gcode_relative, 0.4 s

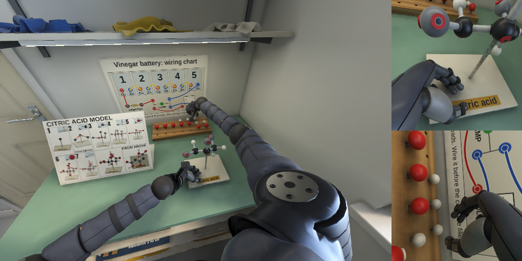R 724 -588 93, 22 -53 -82, 96 27 8, 33, tips 15 23 124, 23 71 125, 7 70 125, -10 40 66, -22 39 59. L 359 -297 36, -41 -62 -67, -89 43 15, 21, tips 15 -29 124, 24 -65 125, 6 -65 125, -10 -40 66, -21 -39 60. Base. Head -42 38. Camera 111 -55 583, 58 -52 -62, -67 -74 0

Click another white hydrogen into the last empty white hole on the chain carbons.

T1 G91 G1 X1.9 Y-8.3 Z-25.1 A0.2 B-0.5 C-0.5 S32.9
T2 G91 G1 X0.0 Y0.0 Z0.0 A0.0 B0.0 C0.0 S30.1
